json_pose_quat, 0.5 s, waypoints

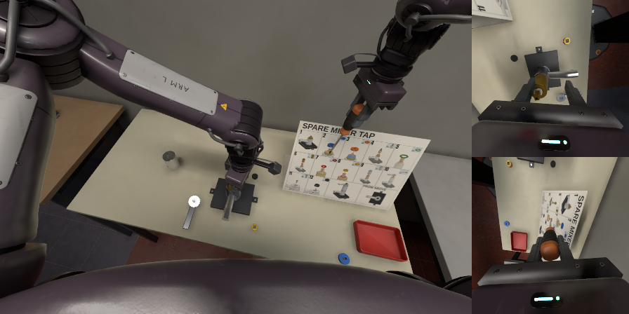R 501 -323 383, 0 0 -100, 100 2 0, 29. L 396 -18 200, 0 0 -100, -90 44 0, 60. Base. Head 0 55. Camera 129 -3 734, 57 0 -82, 0 -100 0
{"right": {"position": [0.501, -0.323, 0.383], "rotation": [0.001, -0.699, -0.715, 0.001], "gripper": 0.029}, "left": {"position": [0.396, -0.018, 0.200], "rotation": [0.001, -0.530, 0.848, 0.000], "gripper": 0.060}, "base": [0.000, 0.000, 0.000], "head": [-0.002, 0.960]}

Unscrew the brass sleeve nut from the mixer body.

{"right": {"gripper": 0.000}, "left": {"position": [0.439, 0.010, 0.192], "rotation": [-0.001, -0.272, 0.962, 0.000]}}
